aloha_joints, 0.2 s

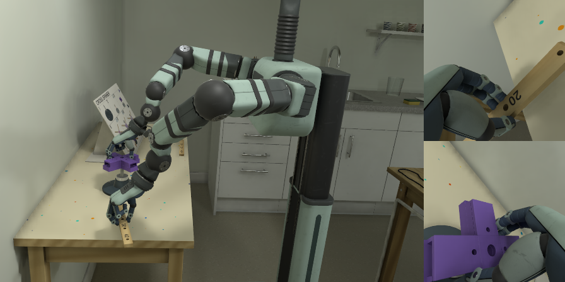R joints 100 15 57 90 48 26 -17, 575 -68 112, 1 2 -100, 100 0 1, 52, tips 13 8 104, 19 72 105, 5 73 105, -9 36 47. L joints 99 40 48 101 43 36 -19, 533 256 61, 0 1 -100, -96 -28 0, 17, tips 12 -23 104, 20 -52 105, 4 -53 105, -8 -36 47. Torso joints 794. Base. Camera 412 1214 620, -11 -94 -31, -99 10 7
[1.723, 0.701, 0.838, 1.770, 0.742, 0.631, -0.324, 0.21, 0.012, -0.023, 0.104, 0.020, -0.052, 0.105, 0.004, -0.053, 0.105, -0.008, -0.036, 0.047, 1.752, 0.269, 0.997, 1.568, 0.842, 0.451, -0.296, 0.65, 0.013, 0.008, 0.104, 0.019, 0.072, 0.105, 0.005, 0.073, 0.105, -0.009, 0.036, 0.047, 0.794, 0.000, 0.000, 0.000]

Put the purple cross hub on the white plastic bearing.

[1.723, 0.700, 0.838, 1.770, 0.742, 0.631, -0.324, 0.02, 0.014, -0.044, 0.097, 0.018, -0.041, 0.101, 0.004, -0.044, 0.101, -0.008, -0.035, 0.048, 1.737, 0.251, 0.987, 1.548, 0.843, 0.457, -0.294, 0.47, 0.015, 0.039, 0.097, 0.020, 0.058, 0.104, 0.003, 0.057, 0.102, -0.009, 0.036, 0.047, 0.794, 0.000, 0.000, 0.000]
